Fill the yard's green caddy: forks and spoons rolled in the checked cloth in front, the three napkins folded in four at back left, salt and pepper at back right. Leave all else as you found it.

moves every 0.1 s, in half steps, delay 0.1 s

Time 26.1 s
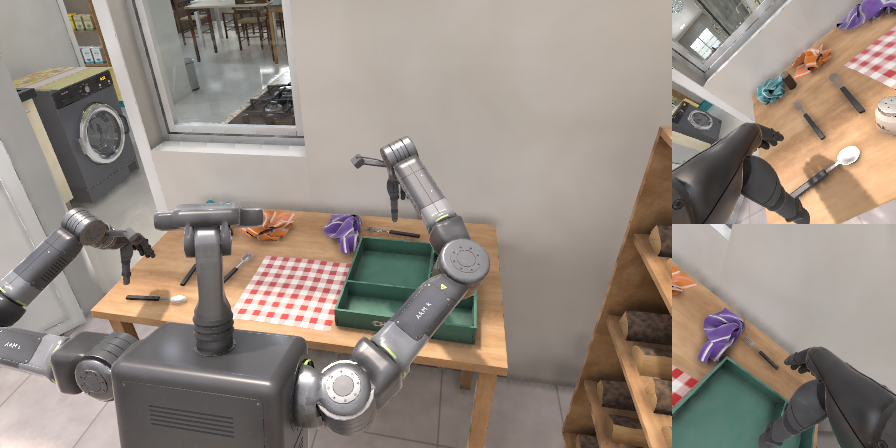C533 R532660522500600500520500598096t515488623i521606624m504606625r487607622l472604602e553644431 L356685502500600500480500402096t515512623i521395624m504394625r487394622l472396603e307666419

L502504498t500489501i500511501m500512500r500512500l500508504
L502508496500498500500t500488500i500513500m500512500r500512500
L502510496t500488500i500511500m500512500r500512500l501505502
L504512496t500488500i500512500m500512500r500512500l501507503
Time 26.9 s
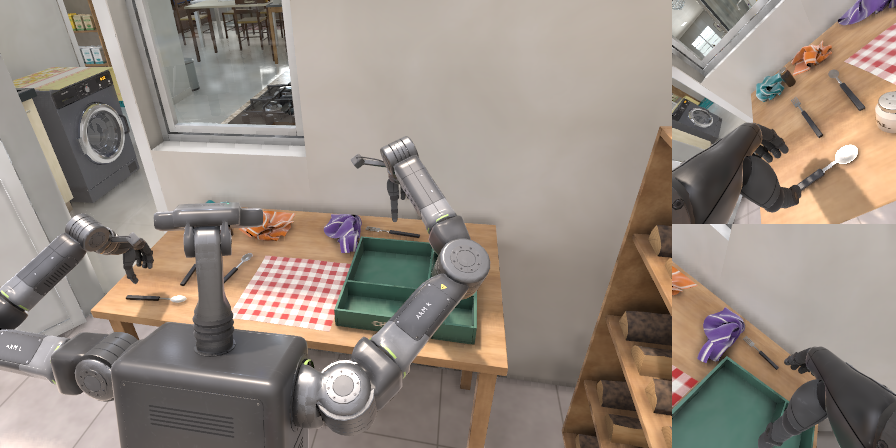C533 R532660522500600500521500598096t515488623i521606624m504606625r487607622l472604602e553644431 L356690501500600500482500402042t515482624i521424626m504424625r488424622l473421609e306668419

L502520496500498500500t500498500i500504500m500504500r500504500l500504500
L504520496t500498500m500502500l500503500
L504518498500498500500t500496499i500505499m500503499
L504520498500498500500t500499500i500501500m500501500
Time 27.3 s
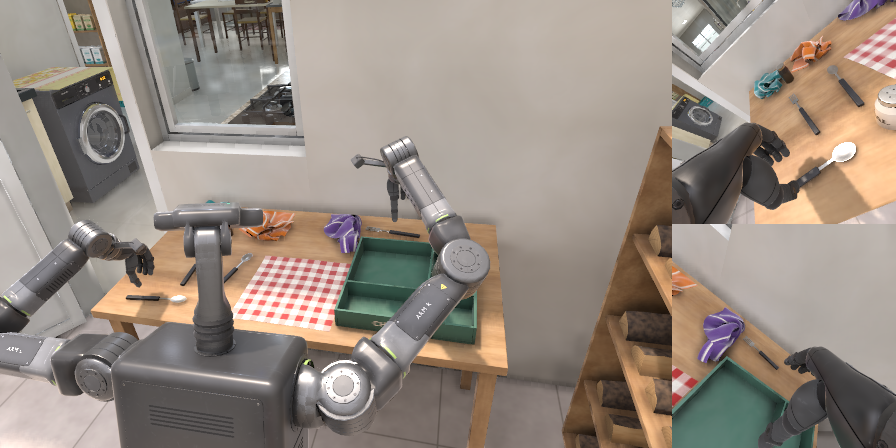C533 R532660522500600500521500598096t515488623i521606624m504606625r487607622l472604602e553644431 L356694501500600500483500402034t515478624i521429625m504429625r488428622l472426609e306671418

L502520498500496500500
L502520496
L502518496
L504518496502498500500
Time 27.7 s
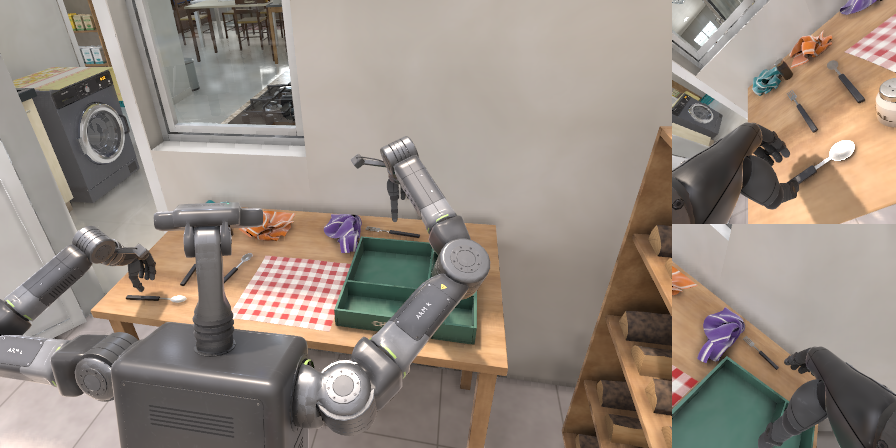C533 R532660522500600500520500598096t515488623i521606624m504606625r487607622l472604602e553644431 L357698501500600499484500401034t515478624i521429625m504429625r488428622l472426609e306673417

L504518498
L504516498500498500500
L502514498
L502512498500498500500
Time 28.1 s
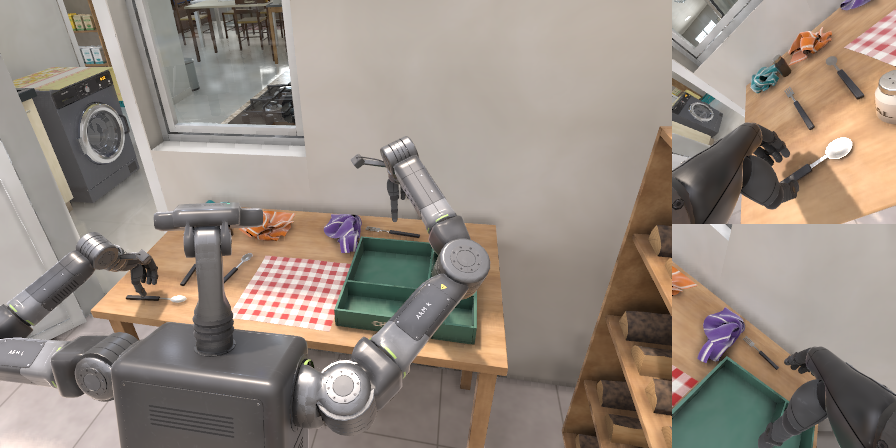C533 R532660522500600500520500598096t515488623i521606624m504606625r487607622l472604602e553644431 L357702501500600500486500401034t515478624i521429625m504429625r488428622l472426609e306675417

L502512498
L502510498
L502506496
L502502496
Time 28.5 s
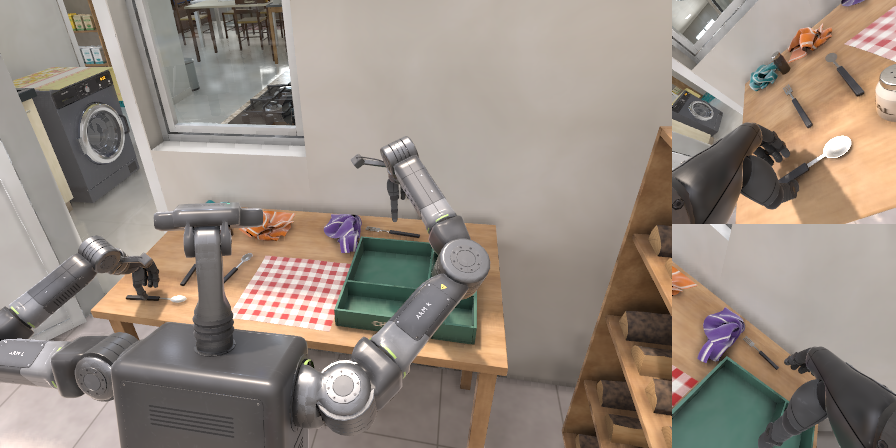C533 R532660522500600500520500598096t515488623i521606624m504606625r487607622l472604602e553644431 L357704501500600500486500401034t515478624i521429625m504429625r488428622l472426609e306676416

hold
L500498498
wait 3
L502500498
L502502498
L502506498
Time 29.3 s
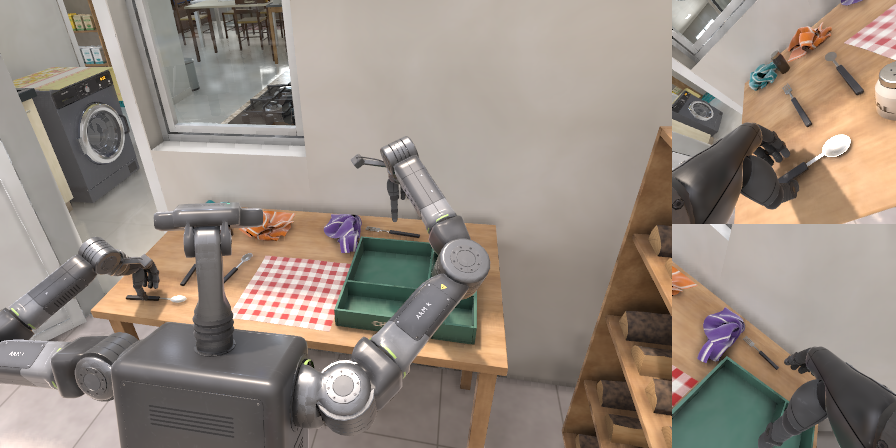C533 R532660522500600500520500598096t515488623i521606624m504606625r487607622l472604602e553644431 L357705501500600500486500401034t515478624i521429625m504429625r488428622l472426609e306676416

L500508498
L500510498
L500510498
L502506498
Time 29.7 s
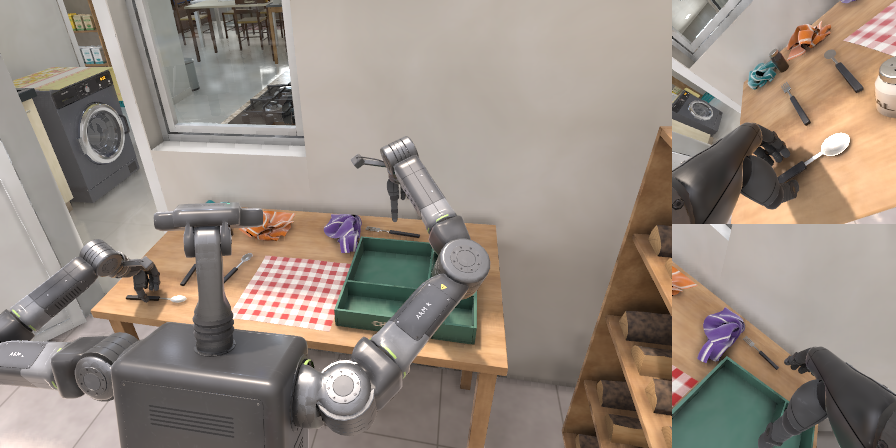C533 R532660522500600500520500598096t515488623i521606624m504606625r487607622l472604602e553644431 L357707501500600500486500401034t515478624i521429625m504429625r488428622l472426609e307677416

L502504498
hold
hold
hold
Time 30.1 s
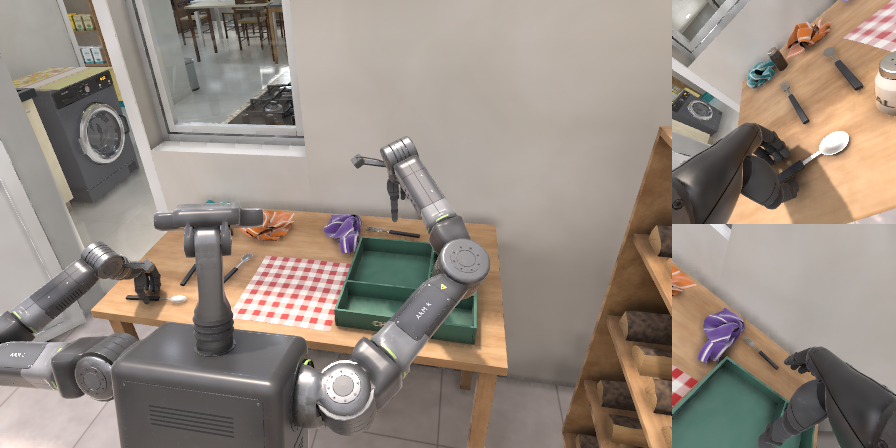C533 R532660522500600500520500598096t515488623i521606624m504606625r487607622l472604602e553644431 L357708501500600500486500401034t515478624i521429625m504429625r488428622l472426609e307678416

L500500498
L500504498
hold
hold
hold
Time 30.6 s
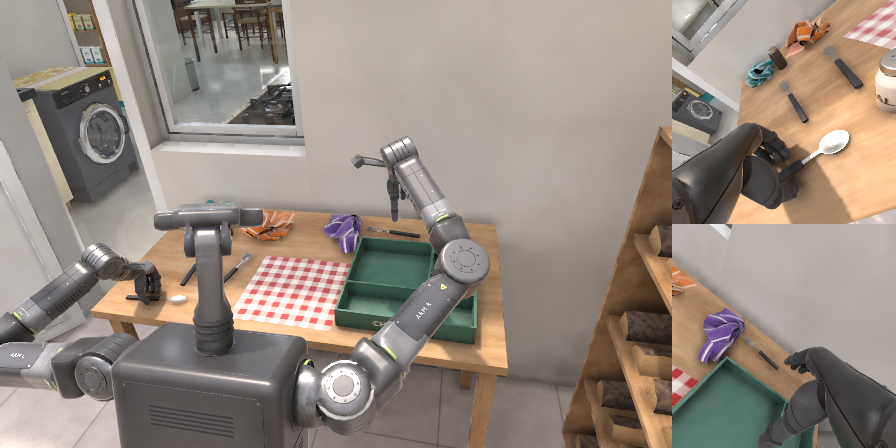C533 R532660522500600500520500598096t515488623i521606624m504606625r487607622l472604602e553644431 L357709501500600500486500401034t515478624i521429625m504429625r488428622l472426609e307678415

L502498498
L502500498
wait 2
Lt500495500i500505500m500505500r500505500l500505500
L502498496
Li500506500m500505500r500505500l500505500
L500498496t500496500i500506500m500505500r500505500l500505500
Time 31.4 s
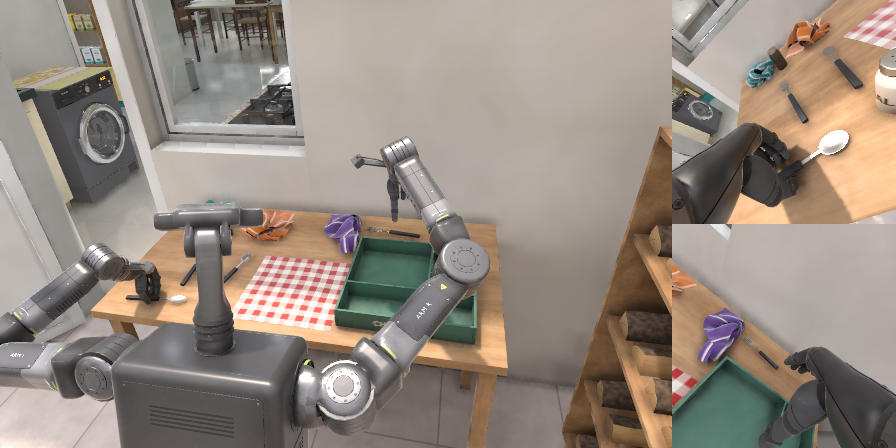C533 R532660522500600500521500598096t515488623i521606624m504606625r487607622l472604602e553644431 L357709501500600500486500401025t515474624i521433626m504433625r488433622l472431609e307678415

L500498498t500496500i500506500m500505500r500505500l500505500
Lt500496500i500506500m500505500r500505500l500505500
Lt500496500i500507500m500505500r500505500l500505500
Lt500496500i500507500m500505500r500505500l500505500
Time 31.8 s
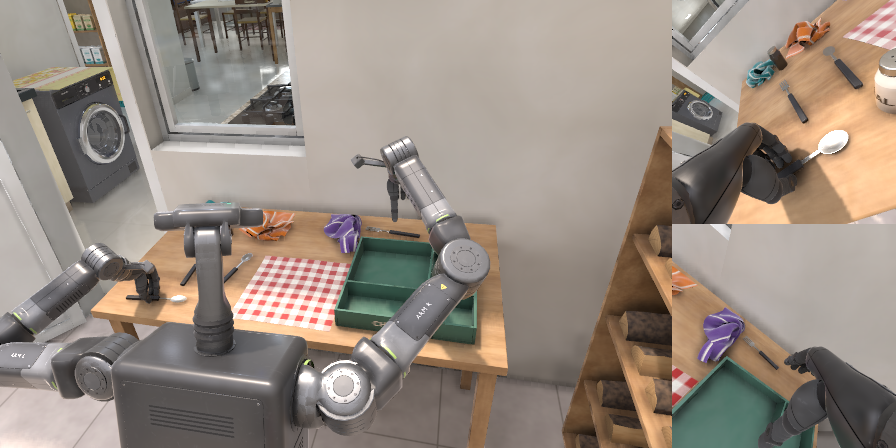C533 R532660522500600500520500598096t515488623i521606624m504606625r487607622l472604602e553644431 L357709501500600500486500401016t515470624i521439626m504439625r488438622l472436609e307678415

Lt500496500i500507499m500505500r500505500l500505500
Lt499500500i500503499m500506500r500505500l500505500
Lt500496498i500504498m500501499r500507500l501507500
Lt501489497i500506498m500501499
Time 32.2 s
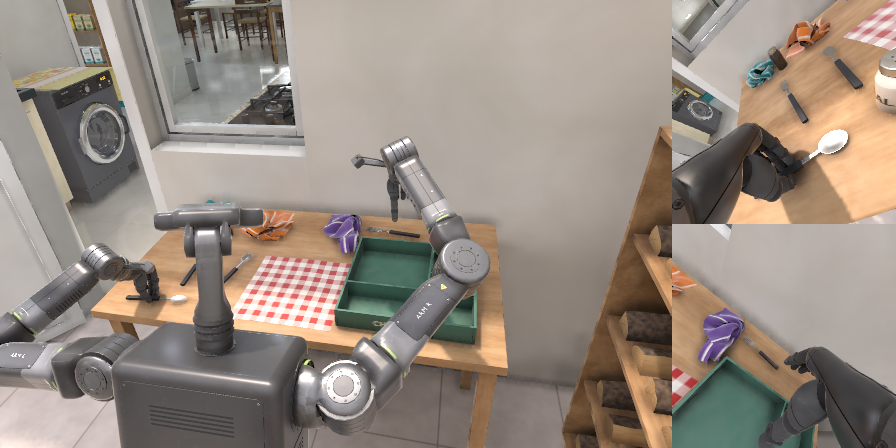C533 R532660522500600500520500598096t515488623i521606624m504606625r487607622l472604602e553644431 L357709501500600500486500401011t515470625i521443626m504444626r487445622l472444609e307678415

Lt501483495i500508497m500501498r500502499
Lt501483495m500503498r500503499l500501500
Li499509497
Lr501503499
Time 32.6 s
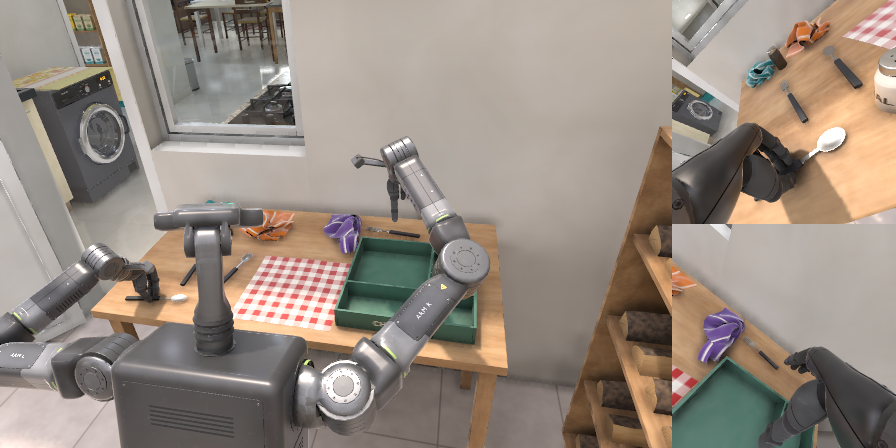C533 R532660522500600500520500598096t515488623i521606624m504606625r487607622l472604602e553644431 L357709501500600500486500401009t516468624i522443626m504444625r487446622l473447609e307678415

Lr501504498
L500496498500498500500
L500492498
L500488498m500502499r500502499
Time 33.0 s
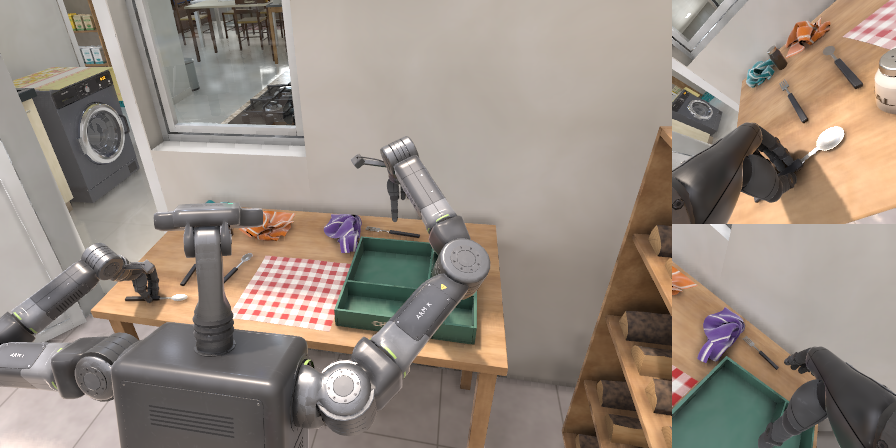C533 R532660522500600500521500598096t515488623i521606624m504606625r487607622l472604602e553644431 L357709501500600500487500401009t516468624i521443626m504444624r487447622l472447609e307678415

L502482498
L502478498
L502474498
R502498498 L500472498
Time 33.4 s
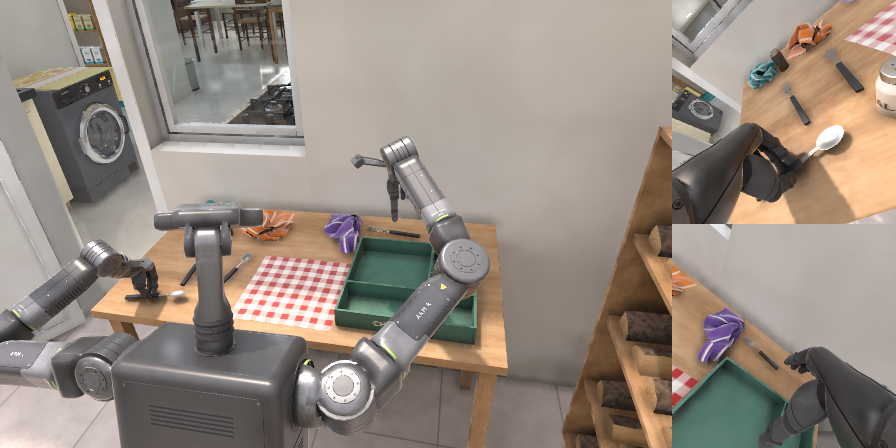C533 R532660522500600500520500598096t515488623i521606624m504606625r487607622l472604602e553644431 L357706501500600500487500401009t516467624i521443626m504443625r487448621l472447609e307676416

L500472498
L500458500
L502436502
L502416506
